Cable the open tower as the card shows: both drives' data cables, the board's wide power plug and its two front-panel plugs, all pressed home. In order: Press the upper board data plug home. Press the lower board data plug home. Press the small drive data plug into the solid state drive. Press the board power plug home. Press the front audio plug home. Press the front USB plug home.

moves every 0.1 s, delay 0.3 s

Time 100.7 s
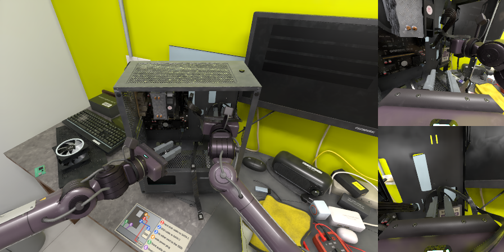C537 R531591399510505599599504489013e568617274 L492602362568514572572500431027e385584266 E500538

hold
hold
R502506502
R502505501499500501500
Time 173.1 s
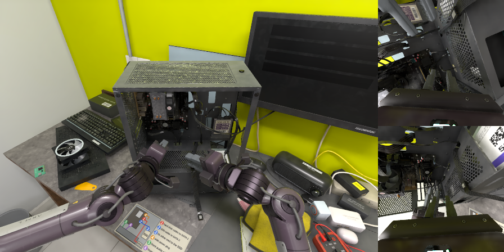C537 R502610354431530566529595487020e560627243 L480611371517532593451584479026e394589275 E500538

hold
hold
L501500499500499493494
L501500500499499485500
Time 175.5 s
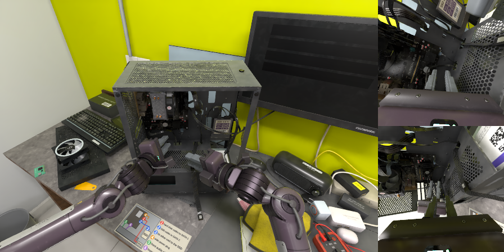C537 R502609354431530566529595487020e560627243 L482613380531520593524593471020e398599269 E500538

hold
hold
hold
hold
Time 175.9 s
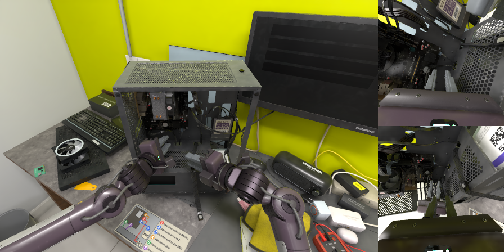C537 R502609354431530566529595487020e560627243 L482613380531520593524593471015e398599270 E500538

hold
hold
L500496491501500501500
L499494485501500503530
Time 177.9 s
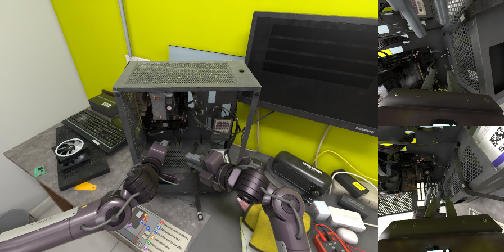C537 R502610354431530566529595487020e560627243 L480612371512531594466590475030e397593275 E500538

L500500500496492487500
L500501501495491485500
L500501501495491485500
L500501500495491485500
L501500500495491485500
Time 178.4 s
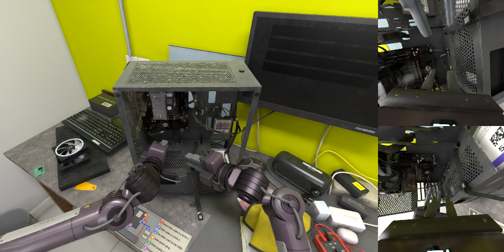C537 R502610354431530566529595487020e560627243 L480612371509533594480593469028e399596274 E500538

L500500500495490485500
L500501500495491485500
L501502500495491485500
L500501500495491485500
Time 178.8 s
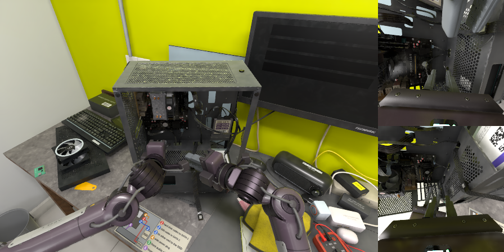C537 R502610354431530566529595487020e560627243 L480613372505539592506592460024e404602273 E500538

L500500501495491485500
L501501500495491485500
L501501500495491485500
L501500500495491485500
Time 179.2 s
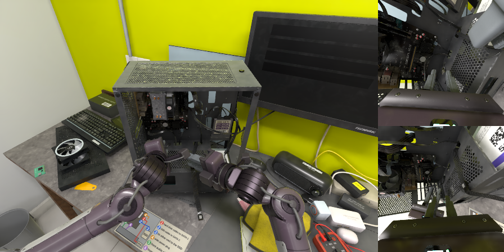C537 R502610354431530566529595487020e560627243 L479613373502546589533584456024e410608270 E500538

L501500500495491485500
L501500501495491485500
L502500501495491485500
L502499501495490485500
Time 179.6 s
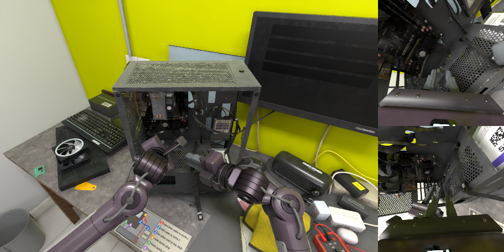C537 R502610354431530566529595487020e560627243 L480614373502552585557569456024e419615267 E500538

L502499500494490486500
L502499501495491485500
L502499501495491485500
L502499500495491485500
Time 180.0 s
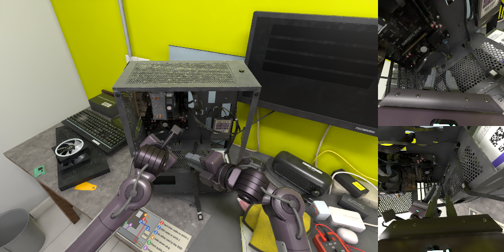C537 R502610354431530566529595487020e560627243 L480614374502559581577550461024e429619266 E500538

L502499501495491485500
L502500501495491485500
L502499501495491485500
L502499500495491486500
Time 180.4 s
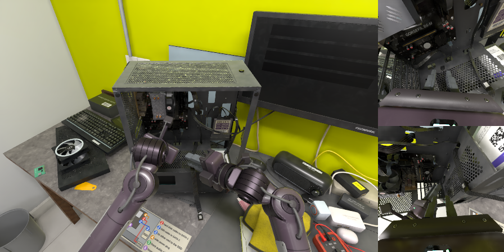C537 R502610354431530566529595487020e560627243 L481614375506564576591527470024e440621264 E500538

L502499500496492487500
L501498501497493489500
L501499500497495493500
L501499500498497496500
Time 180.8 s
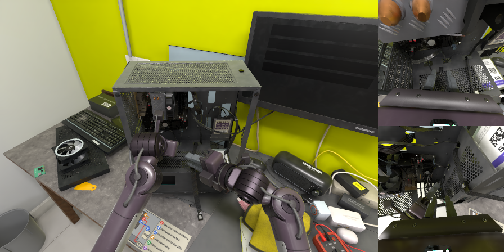C537 R502610354431530566529595487020e560627243 L482615375511569572598504481024e450622264 E500538

hold
L500498499500500499500
hold
hold
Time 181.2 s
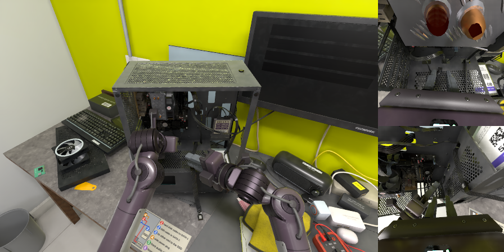C537 R502610354431530566529595487020e560627243 L483615376513570570599493488024e453621264 E500538

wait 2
L499500499
hold
L499499499
hold
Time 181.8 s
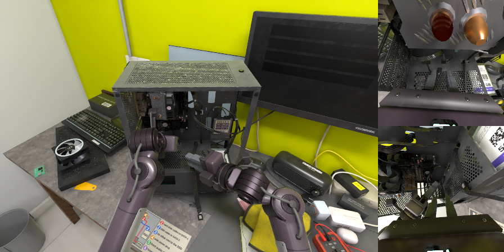C537 R502610354431530566529595487020e560627243 L483614376514570570599493488024e453622264 E500538

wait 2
L500502503497500502500
L500505508494499503500
L500506509494499503500
L500505506496500502500
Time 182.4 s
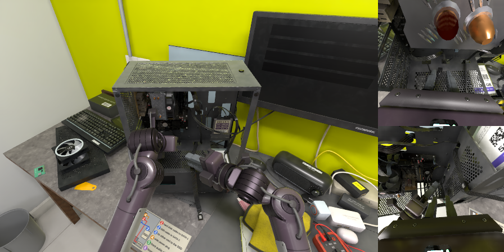C537 R502610354431529566529595487020e560627243 L482615376513570570599493488024e453621265 E500538

L500504503498500501500
L501503502
L501501501
hold
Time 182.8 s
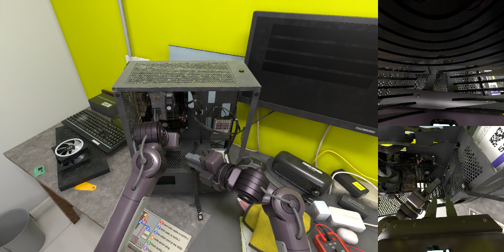C537 R502610354431530566529595487020e560627243 L482617380510576564599496489024e452618270 E500538

hold
L500500499500500500476
hold
hold
hold
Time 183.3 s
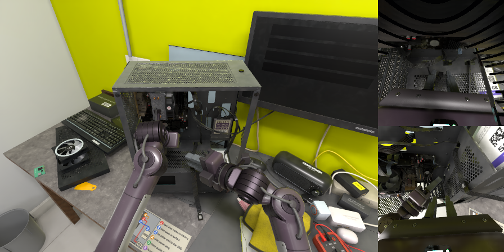C537 R502610354431530566529595487020e560627243 L483618381510576564599496489024e453618271 E500538

L499499499
hold
hold
hold
R507498493504500497500 L497496504507498500500
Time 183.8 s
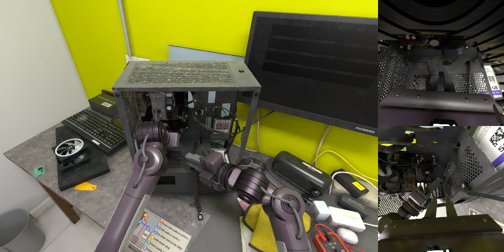C537 R502610354431530566529595487020e560627243 L483618381510576564599496489012e453618271 E500538

R515496487507501494500 L493493508513496500500
R518495484508502493500 L492492509516495501500
R517495484509502493500 L493491510516495501500
R516496485509502493500 L494492512515495500500
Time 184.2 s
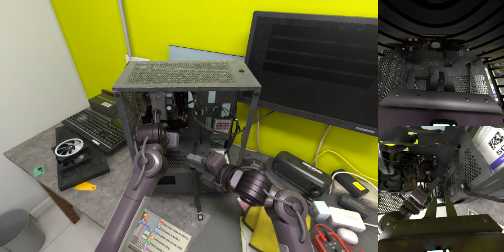C537 R505609351433529568533594492020e562628239 L481617383508570571600497492012e451619269 E500538

R516496486508502493500 L495492513514496500500
R513496489506501494500 L498493512511497501500
R509497492505501496500 L500494509508497500500
R506498495503501498500 L501495507506498500500
